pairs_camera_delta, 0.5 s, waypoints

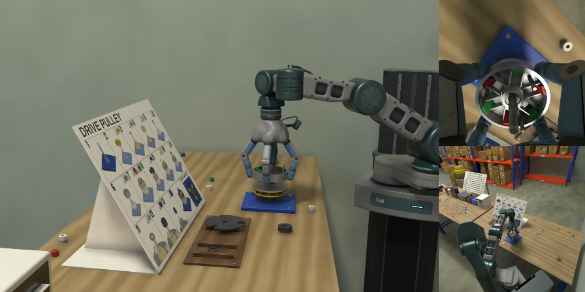R 144 79 1481, 0 98 20, -24 20 -95, 94, tips 0 -56 157, 58 0 157, 0 56 157, -55 0 157. Base. Camera 473, 1 -98 -21

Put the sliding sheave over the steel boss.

position x=+0 y=+6 z=+1 rotation rx=-0.1 ry=-0.7 rz=+0.2 grip=-7 thumb thumb_x=+0 thumb_y=+0 thumb_z=+0 index index_x=-1 index_y=+0 index_z=+0 middle middle_x=+0 middle_y=-1 middle_z=+0 ring ring_x=+1 ring_y=+0 ring_z=+0 | base forward=-1 left=+0 turn_left=+0.0
